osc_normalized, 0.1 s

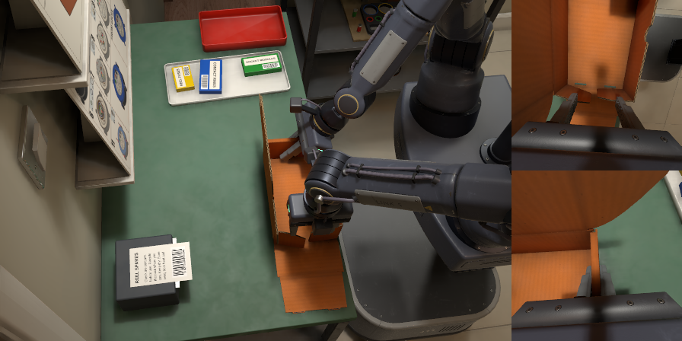R 448 -65 22, 55 -1 -83, 0 -100 1, 10. L 432 150 79, 1 -5 -100, -100 2 -1, 65. Base. Camera 620 555 1035, -8 -49 -87, -99 12 3

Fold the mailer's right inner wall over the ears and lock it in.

[0.003, 0.001, 0.015, 0.000, 0.000, 0.000, 0.88, 0.000, -0.001, 0.086, 0.000, 0.000, 0.000, -0.09, 0.000, 0.000, 0.000]
